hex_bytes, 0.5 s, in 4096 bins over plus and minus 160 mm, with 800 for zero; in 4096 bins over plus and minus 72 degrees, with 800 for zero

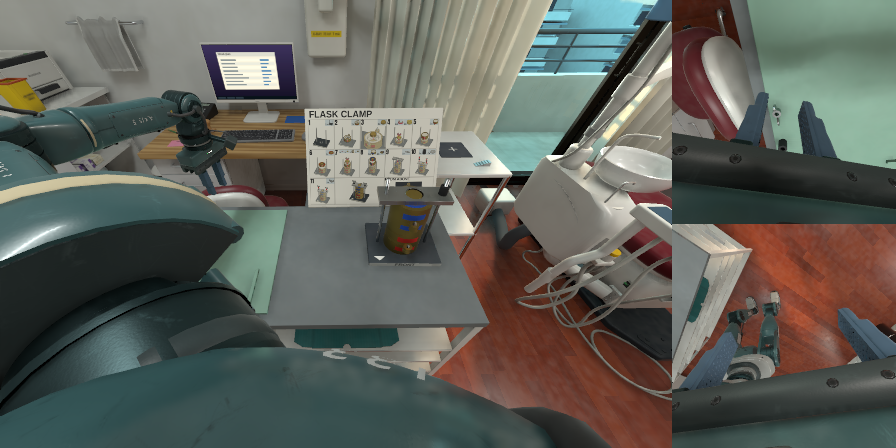R 455 56 -29, 0 100 0, 74 0 -67, 110. L -331 398 549, 0 100 1, -33 1 -95, 34. Base. Head 42 45. Camera 532, 0 71 71, 100 0 0

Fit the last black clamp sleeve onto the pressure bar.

80080080080080080000028C8FA9AC7FD80786BB0C800800800800800
